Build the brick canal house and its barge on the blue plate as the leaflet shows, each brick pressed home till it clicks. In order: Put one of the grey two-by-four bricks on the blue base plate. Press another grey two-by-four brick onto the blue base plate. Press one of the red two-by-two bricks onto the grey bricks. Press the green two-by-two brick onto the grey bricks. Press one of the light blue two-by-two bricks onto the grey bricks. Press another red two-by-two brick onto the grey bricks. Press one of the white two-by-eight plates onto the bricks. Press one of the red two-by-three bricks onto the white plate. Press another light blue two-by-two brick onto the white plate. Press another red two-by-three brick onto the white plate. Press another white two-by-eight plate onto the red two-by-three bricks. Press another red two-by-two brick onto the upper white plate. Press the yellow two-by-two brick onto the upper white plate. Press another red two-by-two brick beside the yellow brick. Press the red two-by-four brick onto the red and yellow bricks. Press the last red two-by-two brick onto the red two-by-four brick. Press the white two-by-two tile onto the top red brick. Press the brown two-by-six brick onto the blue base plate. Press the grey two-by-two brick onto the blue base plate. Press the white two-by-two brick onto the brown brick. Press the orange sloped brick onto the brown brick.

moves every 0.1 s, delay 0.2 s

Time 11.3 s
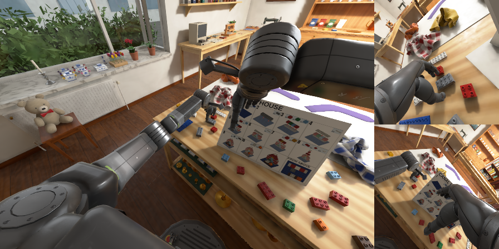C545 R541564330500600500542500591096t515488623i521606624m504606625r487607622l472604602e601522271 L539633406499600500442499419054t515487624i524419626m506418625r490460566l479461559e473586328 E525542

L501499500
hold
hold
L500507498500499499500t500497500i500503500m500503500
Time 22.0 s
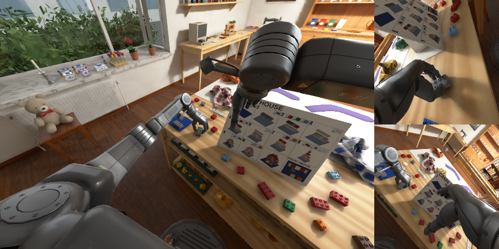C545 R541563330500600500542500591096t515488623i521606624m504606625r487607622l472604602e601522271 L519641384500600500404500527026t515475624i524435625m506434625r490460562l479461556e456591329 E525542

L491470504500494500500r500500497l500500498
L483473509499488500500
L476480513499484500500r500499497l500499498
L473488515500481500500e475498500
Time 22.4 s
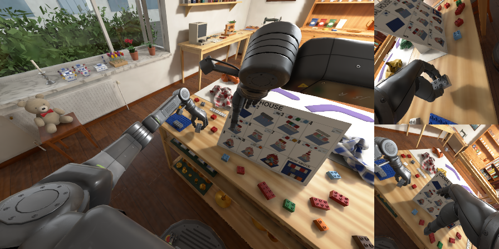C545 R541563330500600500542500591096t515488623i521606624m504606625r487607622l472604602e601522271 L516630386500600500402500519026t515475624i525435625m506434625r490460559l479460553e451589330 E525542

L472493516500480500500
L472494517500480500500r499499499l500499499
L473495516500481500500
L473495516501481501500
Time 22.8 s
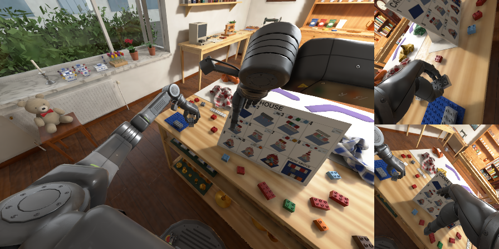C545 R541563330500600500542500591096t515488623i521606624m504606625r487607622l472604602e601522271 L503627394500600499401500487026t515475624i525435625m506434625r490459557l478459552e441589329 E525542

L473496516500481501500r500498499
L473495516500480500500
L472495516501480500500
L472495516501480500500
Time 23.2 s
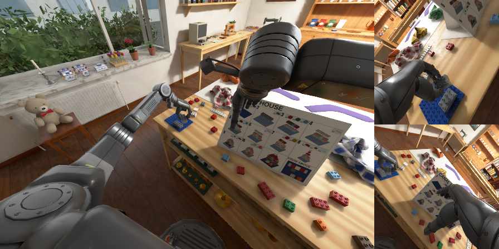C545 R541563330500600500542500591096t515488623i521606624m504606625r487607622l472604602e601522271 L492625400500600499407500463026t515475624i525435625m506434625r490457556l478459551e433589327 E525542

L473496516500481500500
L473498516500481500500
L475505515500482500500
L477511513500484501500
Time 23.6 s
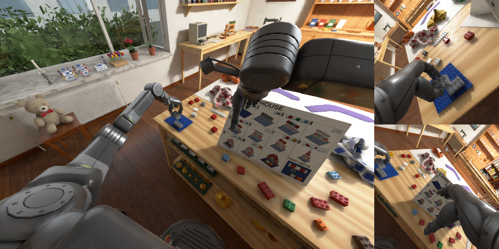C545 R541563330500600500542500591096t515488623i521606624m504606625r487607622l472604602e601522271 L481625408500600500422500438026t515475624i525435625m506434625r490457556l478459551e428589326 E525542

L487515507501490501500
L496515502
L500510499
L501505498500500500500
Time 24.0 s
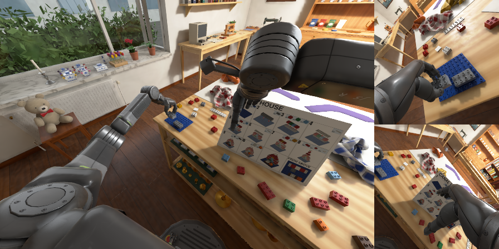C545 R541563330500600500542500591096t515488623i521606624m504606625r487607622l472604602e601522271 L474631412500600500432500426026t515475624i525435625m506434625r490457556l478459551e427590324 E525542

hold
hold
L500498499
hold
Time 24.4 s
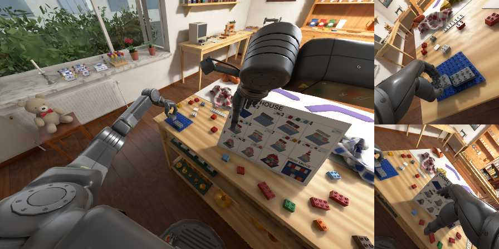C545 R541563330500600500542500591096t515488623i521606624m504606625r487607622l472604602e601522271 L474632412500600500432500426026t515475624i525435625m506434625r490457556l478459551e427591324 E525542

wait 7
L500502498
L500506498500501500500
L500508497
L501508498
L501507498
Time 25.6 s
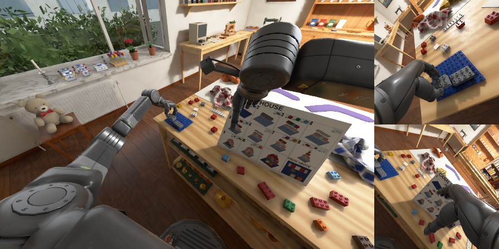C545 R541563330500600500542500591096t515488623i521606624m504606625r487607622l472604602e601522271 L474635412500600500432500427026t515475624i525435625m506434625r490457556l478459551e427592324 E525542

L501506498
L501504498
L501504498
L500507498
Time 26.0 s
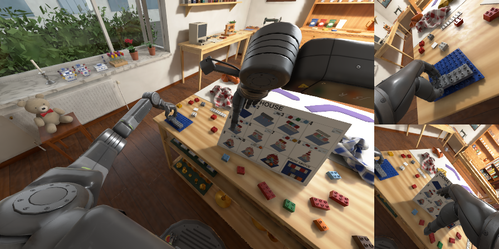C545 R541563330500600500542500591096t515488623i521606624m504606625r487607622l472604602e601522271 L474638411500600500432500427026t515475624i525435625m506434625r490457556l478459551e428593323 E525542

L500510499
L500514498
L500516498
L500516498
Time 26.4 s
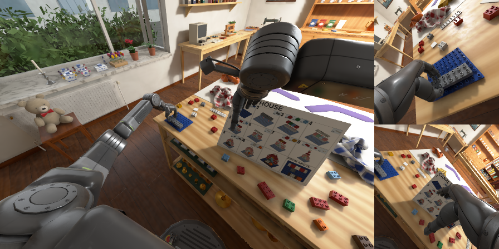C545 R541563330500600500542500591096t515488623i521606624m504606625r487607622l472604602e601522272 L474639412501600501432501427025t515475624i525436625m506435625r490457556l478459551e428594324 E525542

hold
hold
hold
L500507499t502481495i498509498m500508497
